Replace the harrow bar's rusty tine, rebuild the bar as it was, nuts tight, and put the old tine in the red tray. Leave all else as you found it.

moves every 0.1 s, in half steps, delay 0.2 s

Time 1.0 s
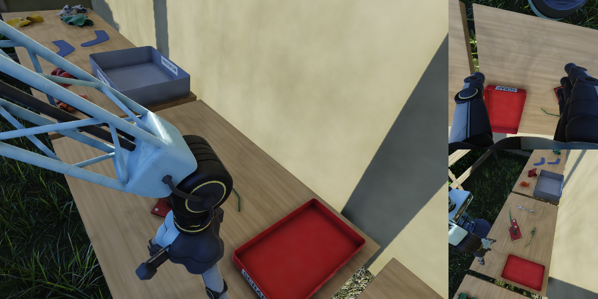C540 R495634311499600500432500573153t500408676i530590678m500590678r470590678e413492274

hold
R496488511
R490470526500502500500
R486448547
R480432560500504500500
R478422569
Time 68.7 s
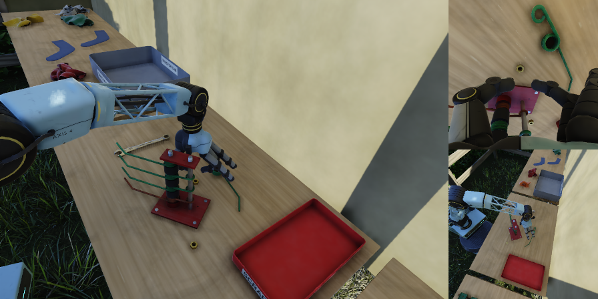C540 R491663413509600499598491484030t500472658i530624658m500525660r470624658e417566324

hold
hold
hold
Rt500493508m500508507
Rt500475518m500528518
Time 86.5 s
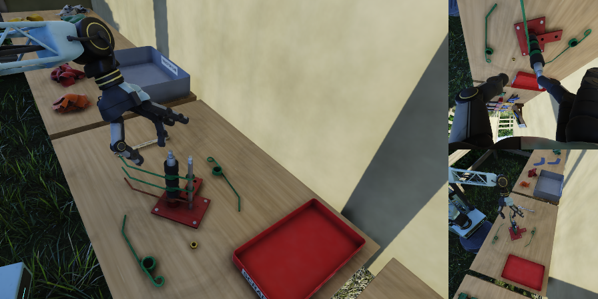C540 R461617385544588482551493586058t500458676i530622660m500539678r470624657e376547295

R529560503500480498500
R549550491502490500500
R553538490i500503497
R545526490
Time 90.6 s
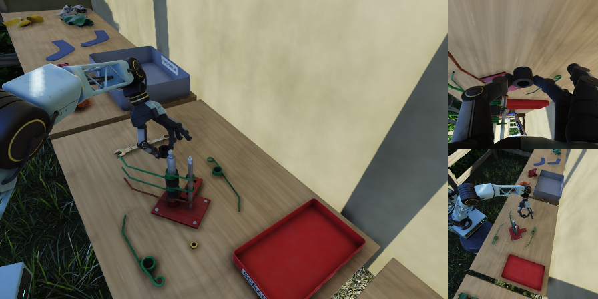C540 R460657432541587473566493575036t500469675i530595676m500528677r470594676e412572340

R497552505e522520510
R500532500
R498514500
R500502498
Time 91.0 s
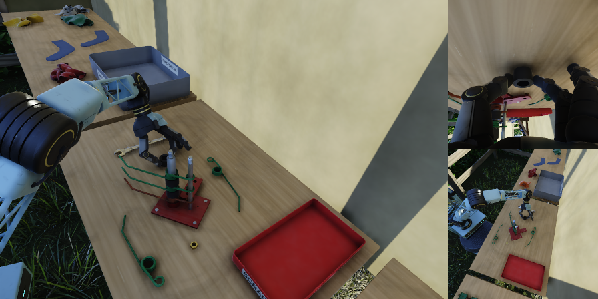C540 R459672437540587471569492572036t500469675i530595676m500528677r470594676e419580346

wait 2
Rt500514496m500479493
Rt500503499m500495499
R500500500t500499500m500500501
Rm500501500
Rt500499500
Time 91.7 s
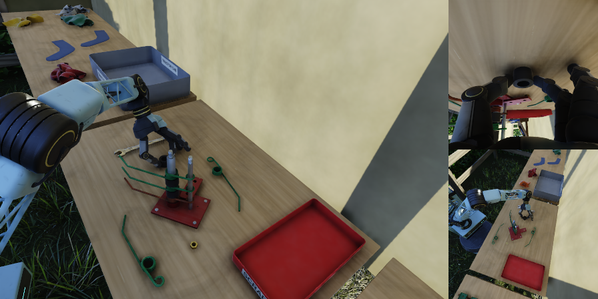C540 R458674437540587472569492572037t500469675i530595676m500529677r470594676e420580347

Rt500499500m500500499
Rt500496500m500502500
R500496498t500491500i500512494m500508500r500513494
R498474500t500488500i500520489m500510500r500519489
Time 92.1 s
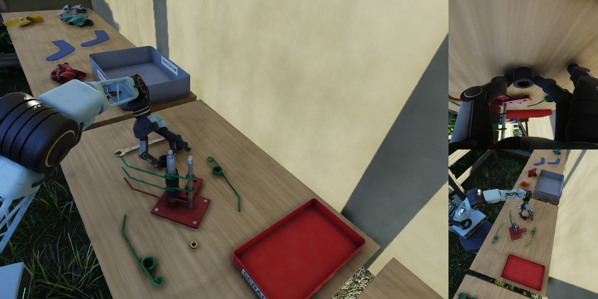C540 R458674437540587472569492572040t500467675i530595676m500531678r470594676e420580347

R494448499t500492500i500522486m500507500r500523486
R493422485500494500500t500497500i500516489r500518487
R498410464500488500500i500512491r500512491
R503404438500480500500i500508494r500506495e475438417
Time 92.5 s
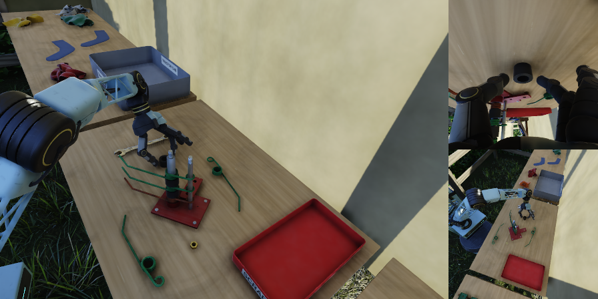C540 R458669437540587472569492572058t500458675i530612667m500539678r470611668e418579346

R506406422500476500500r500505496
R508416409498474500500
R508426407498476500500
R508444407500476500500i500500499
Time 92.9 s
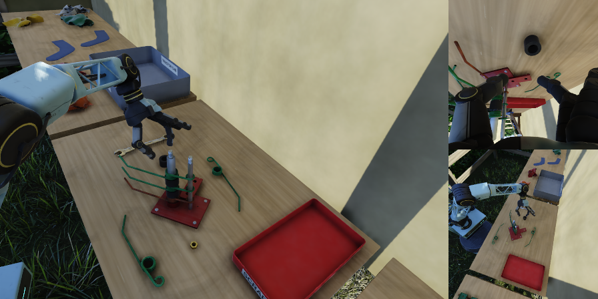C540 R458650426543587477559492580059t500458675i530624658m500539678r470623658e412566330

R510456407500478500500r500502498
R510468407500480500500i500501499
R513484412498482500500i500505496
R523500423498484500500i500505496
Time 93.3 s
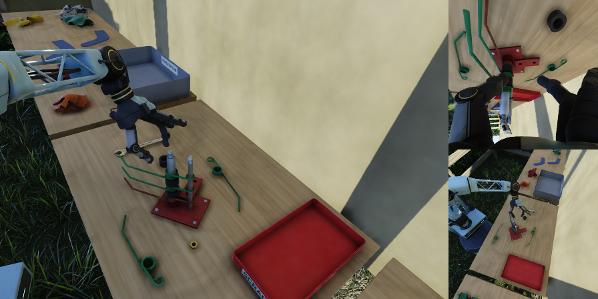C540 R460638407547587485543492590059t500458675i530622660m500539678r470623659e398554308

R541516444500490500500i500503497
R555522466
R552524483
R539518491i500503497
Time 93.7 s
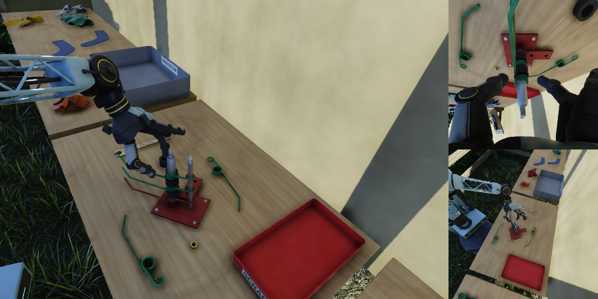C540 R464637392549587491533492594059t500458675i530625657m500539678r470623659e385548296

R520508496500500500500
R506502499
hold
hold
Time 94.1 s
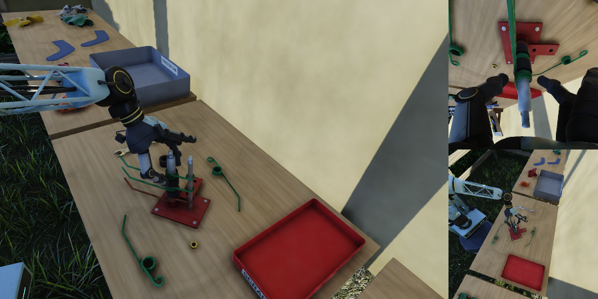C540 R472641389548587491533492594059t500458675i530622659m500539678r470623659e388549296

R500498500t500502500i500502498m500498500r500502498
Rt500506500m500494500
Rt500509500m500491500
Rt500511500m500489500
Rt500511500m500489500
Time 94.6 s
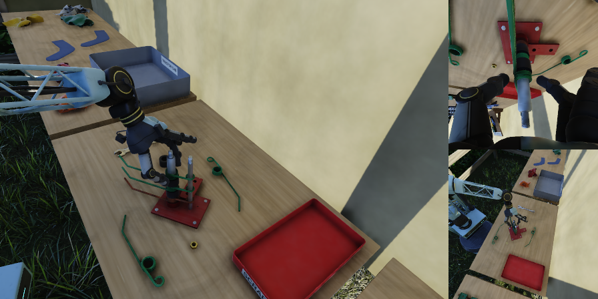C540 R473641389548587491533492594053t500460675i530622660m500536678r470622659e388549296

Rt500511500m500490500
Rt500503499i500502498m500494498r500502498
Rt500510496i500499500m500482493r500499501
Rt500519493i500496503m500469487r500496504
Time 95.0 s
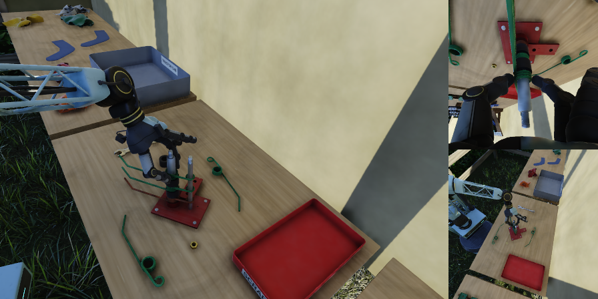C540 R473641389548587491533492594035t500470676i530622660m500527678r470622660e388549296

Rt500522492i500494505m500467485r500493506
R500490500t500523492i500494504m500466485r500491507
R500464500i500496503r500492506
R498434500i500496503r500494504
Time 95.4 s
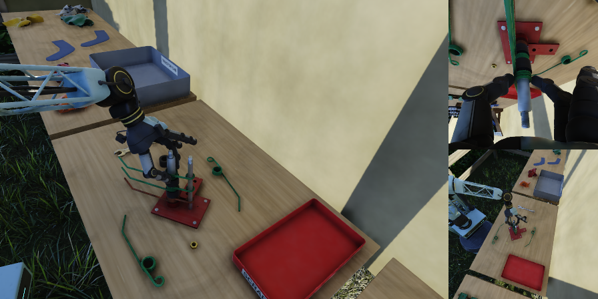C540 R473641389548587491533492594032t500471675i530613666m500525677r470616664e388549296

R498408498i500494504r500496503
R500396500i500497502r500496502
R500392498r500496502
R506400489500502500500i500499500r500498501
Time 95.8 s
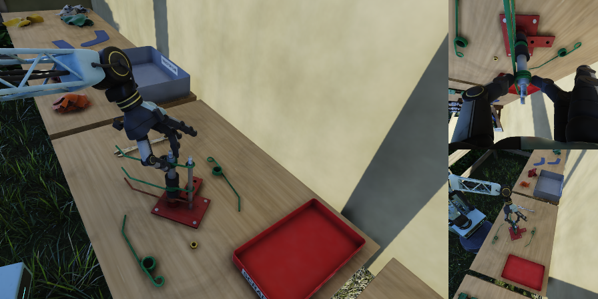C540 R473627389548587491533492594031t500471675i530608670m500525677r470609669e385548295

R517420469500508502500r500495503
R530446444500516502500i500498501r500494503
R546480418501524504500i500495503r500495503
R553510401501526504500
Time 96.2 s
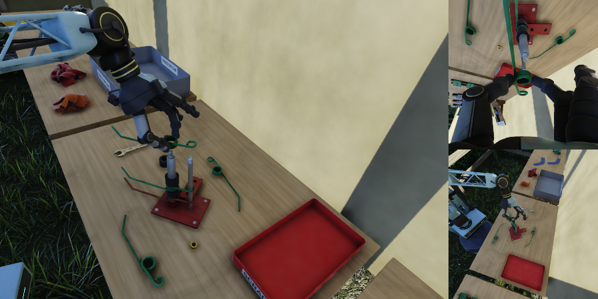C540 R475608385547588490536492593031t500471675i530606671m500525677r470604672e382548294

R557542396501524504500m500467486r500497501
R552564405501518504500r500498501
R544586419500512502500
R536600430500508500500r500498501
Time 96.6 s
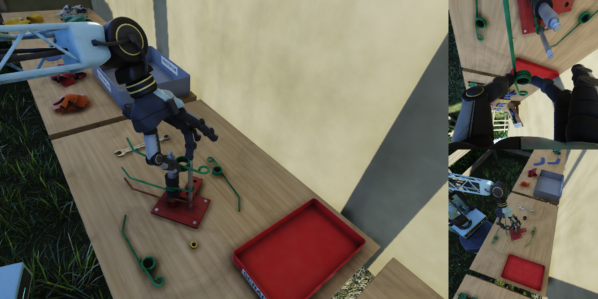C540 R485612365542589483551492585031t500471675i530602674m500525677r470599675e379547291

R528608440
R527614448
R527618448
R526618451e537504491
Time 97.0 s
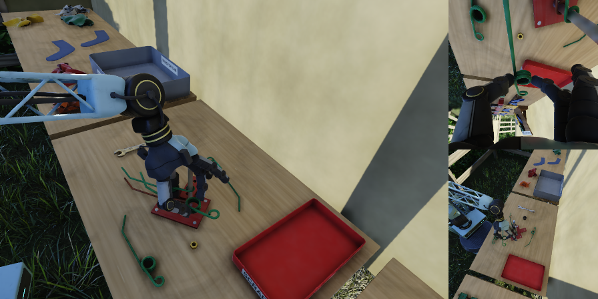C540 R493633351541589481556492583031t500471675i530601674m500525677r470597676e379547289

R524616453e545506492
R523616457
R513610471
R506584487
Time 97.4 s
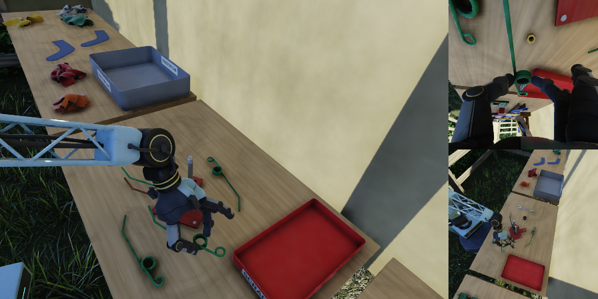C540 R498657340541589481555492583031t500471675i530601674m500525677r470597676e386548288

R501560496500500500500
R500536500
R498514500
hold
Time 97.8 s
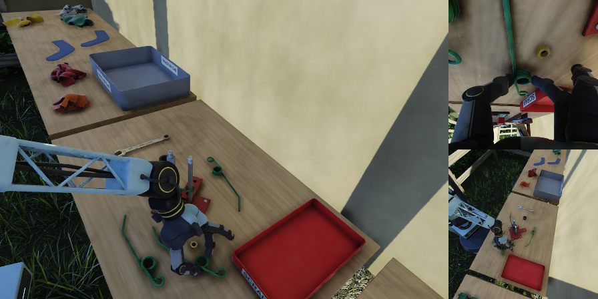C540 R499674338541589481556492583031t500471675i530601674m500525677r470597676e395550288

R500502500
hold
Rt500514496m500479493
Rt500502499m500496499
R500500500t500499500m500501500
hold
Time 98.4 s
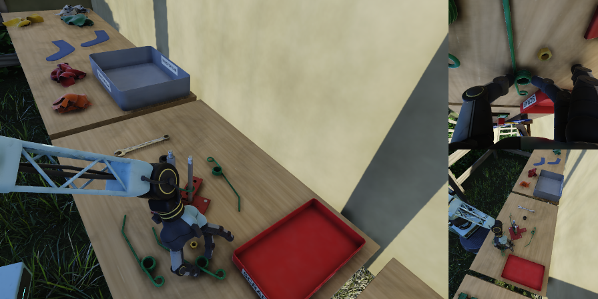C540 R499674338541589481555493583032t500471675i530601674m500526677r470597676e396550288

Rt500499500
Rt500498500m500499499
Rt500495500m500502499
Rt500489501i500511493m500508500r500512493
R498490500t500485501i500517489m500513500r500517490
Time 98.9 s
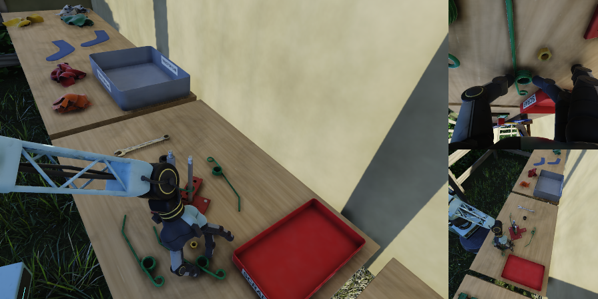C540 R499674338541589481555492583036t500469675i530601674m500529677r470597676e396550288

R494466503t500485501i500518488m500510501r500516490
R491436508t500492500m500505500r500516489
R486410513500498500500t500499500i500507494r500512490
R483394519500496500500t500503500i500505496r500509492
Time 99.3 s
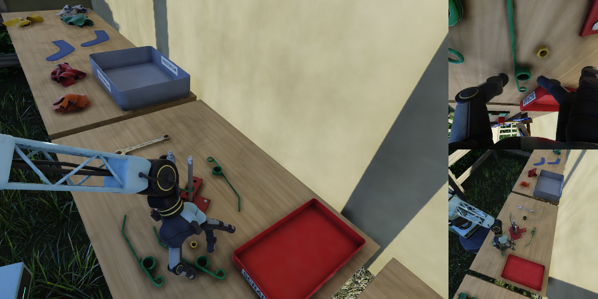C540 R498670338541589481555492583061t500456676i530618663m500540678r470613667e394549288

R478382526500494500500r500504496
R477378533500494500500t500503500i500505496m500500501r500505496
R477378533500494498500r500505496
R475378533498494498500r500505496
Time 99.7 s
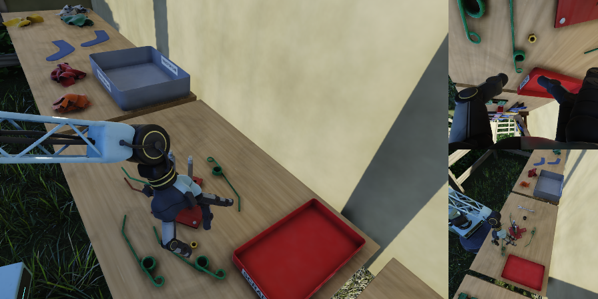C540 R495651342542589482553492584060t500457676i530622660m500540677r470619662e382547288

R474380537498494500500i500502498
R470384546498494500500
R461394556500492498500
R450410570500492498500
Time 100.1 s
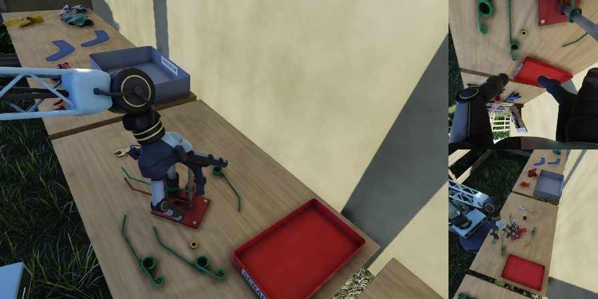C540 R489622350543589484549492587059t500458676i530623659m500540678r470624657e372546288

R440434586498492498500
R436460597498494500500
R429488602500494500500
R429518600500492500500
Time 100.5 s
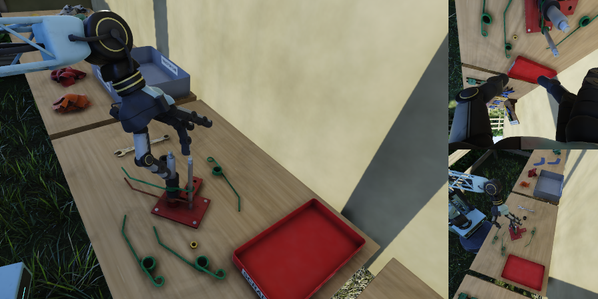C540 R480606363545588486544492589059t500458676i530623659m500540678r470625657e370546288

R437552591500492498500
R448582574500492498500
R464606549500492500500
R481620528500492500500e528506509
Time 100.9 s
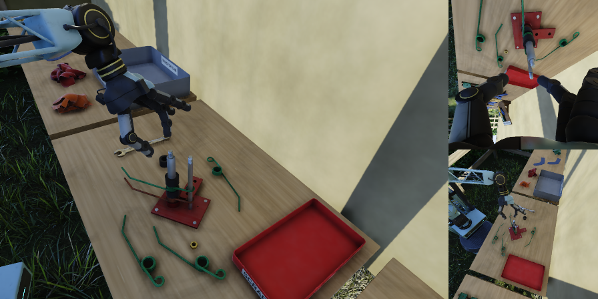C540 R466608384547588487539492592059t500458676i530623659m500540678r470625657e376547292

R496624511500492500500e529506505
R512614500502492500500
R535588492
R549560489
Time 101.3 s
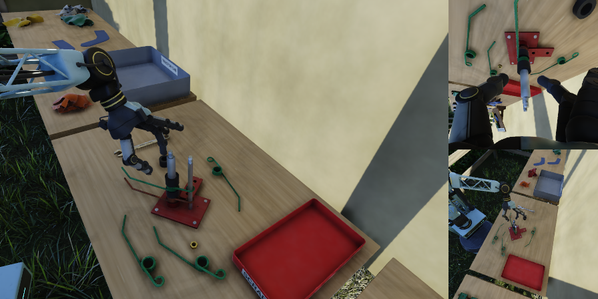C540 R462635391548587489534493594059t500458676i530623659m500540678r470625657e383548295

R553538488
R539522491
R521508494
R508502499
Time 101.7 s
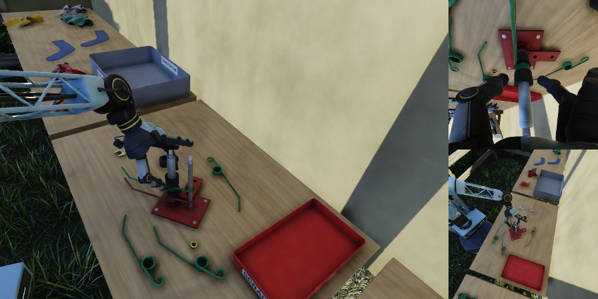C540 R470646390548587491533492594059t500458676i530623659m500540678r470625657e390549296

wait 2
Rt500503500i500502498m500497500
Rt500506500m500493500
Rt500509500m500490500
Rt500511500m500489500
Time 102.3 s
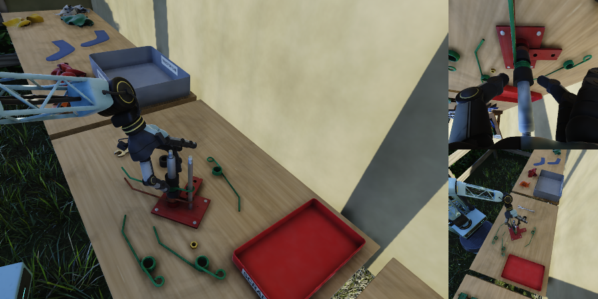C540 R473647389548587491532492594057t500459676i530623659m500539678r470625657e391550297

Rt500503500i500502498m500496499
Rt500510498i500499500m500486496r500497503
Rt500517494i500497503m500474490r500493506
Rt500524491i500494505m500465485r500493506
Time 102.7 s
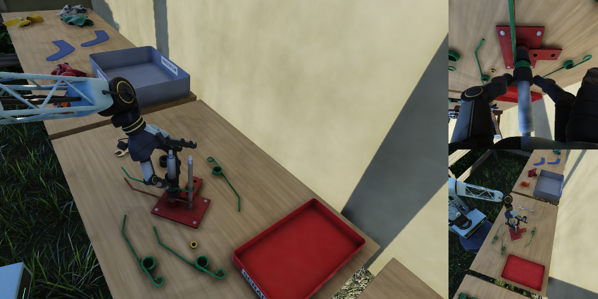C540 R473647389548587491532492594040t500467676i530622660m500530678r470625657e391550297

R500490500t500523492i500494505m500466486r500492506
R500466500t500523492i500493505r500492506
R500438500i500493505r500492506
R500414498r500492505
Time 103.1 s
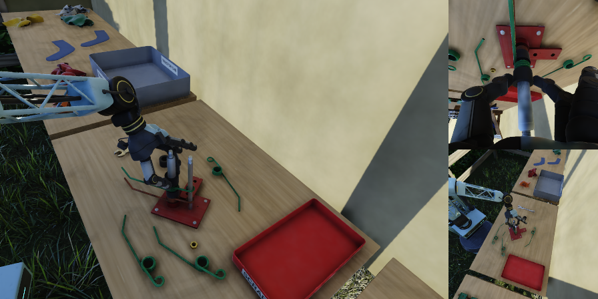C540 R473646389548587491532492594035t500469675i530615665m500527677r470616664e391550297

R500402500i500499500m500467487r500492505
R498398500r500492505
R498400500t500522493r500492505
R498404502
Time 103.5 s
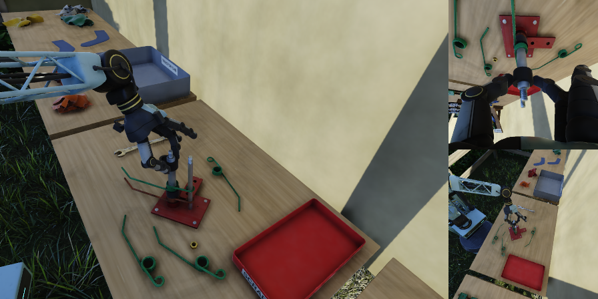C540 R473628389548587491532492594035t500469675i530605672m500527677r470607670e386548295

R495418507498504500500
R491450518498510500500
R484488533500516498500
R474528549500526498500e564518541
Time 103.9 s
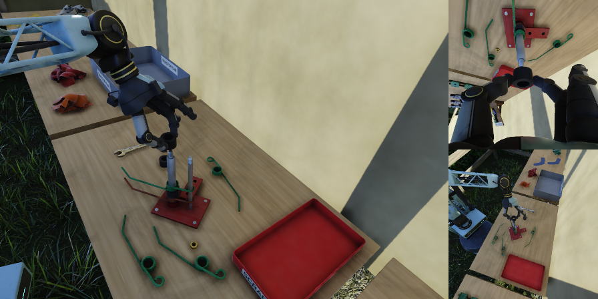C540 R472610390548587490534492594035t500469675i530602674m500527677r470600675e384548294

R468560559498536500500t500521493m500468488
R467588563498542502500
R466602561500546500500
R469610554500546500500
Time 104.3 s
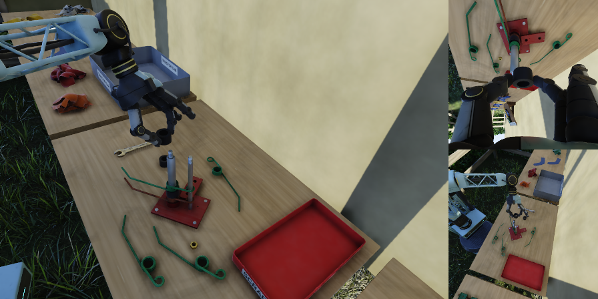C540 R467617400545587480553492585035t500469675i530602674m500527677r470600675e395551302

R476616549500546500500
R479618542500544500500
R480618538500544502500i500506496m500469488e551556578
R482616534500542502500e547558571
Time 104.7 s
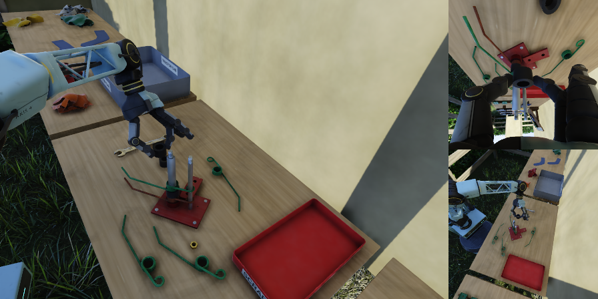C540 R461640411536587466577492563035t500469675i530602674m500527677r470600675e409561320

R487610529500536500500e540554562
R487598521500522500500m500470488e528540544
R494580509502510500500i500505497e521526527
R498556500502504502500
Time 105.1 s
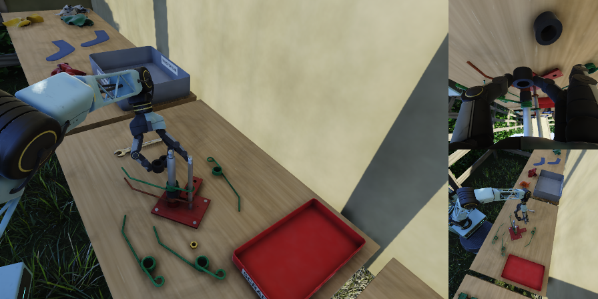C540 R457664417526587457592492539035t500469675i530603673m500527677r470600675e418573335

R500534500
hold
R500502500
hold
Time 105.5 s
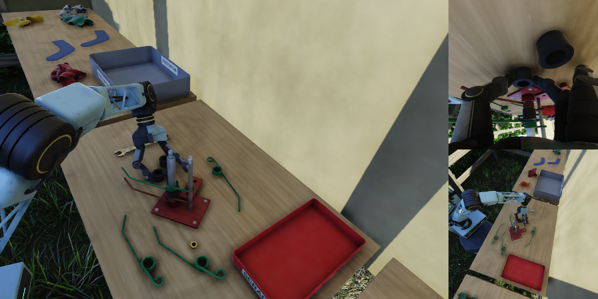C540 R456674418524587457593493536035t500469675i530607671m500527677r470600675e422577340

hold
Rt500513496m500481494
Rt500502499m500496499
R500498500t500499500m500501500
hold
Rt500499500
Rt500499500m500500499
Rt500496500m500503500
R500496500t500491500i500508495m500509500r500511493
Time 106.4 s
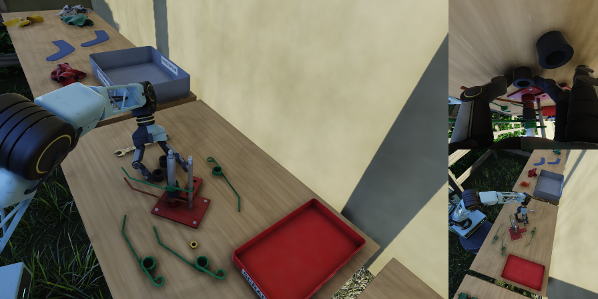C540 R456674418524587457593493536040t500467675i530608671m500530677r470600675e422577339

R498476502t500490501i500511492m500510501r500514491
R496454503500498498500t500494501i500509494m500507501r500515490
R496430499500488498500i500506496r500514490
R500422488500474500500i500506494r500512491
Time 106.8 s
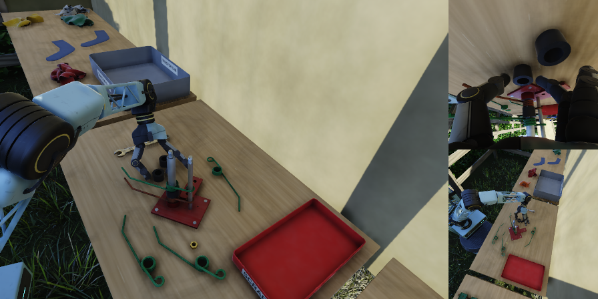C540 R456671418524587457593492536055t500459676i530615666m500538678r470610669e421576339

R504422465500456500500i500508493r500509493
R508432446500442500500i500505496e458434402
R508446433500438500500r500502498
R512464431500442500500i500505496
